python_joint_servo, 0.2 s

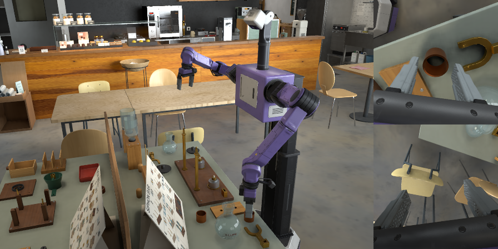R joints 143 97 62 127 29 150 -150, 360 -422 390, 7 -13 -99, 89 45 0, 94. L joints 136 69 -8 105 -74 -41 -1, 354 482 49, 0 0 -100, 51 86 0, 60. Torso joints 822. Base. Camera 959 1554 917, -27 -89 -36, -95 30 -2
right.servo_j([2.488, 1.701, 1.085, 2.213, 0.503, 2.625, -2.613])
right.gripper.move(0.094)
left.servo_j([2.375, 1.201, -0.136, 1.827, -1.293, -0.713, -0.018])
left.gripper.move(0.060)
torso.move(0.822)
base.move(0.000, 0.000, 0.000)

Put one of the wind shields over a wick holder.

right.servo_j([2.487, 1.702, 1.085, 2.213, 0.501, 2.627, -2.615])
left.servo_j([2.214, 1.214, -0.018, 1.778, -1.325, -0.667, -0.026])
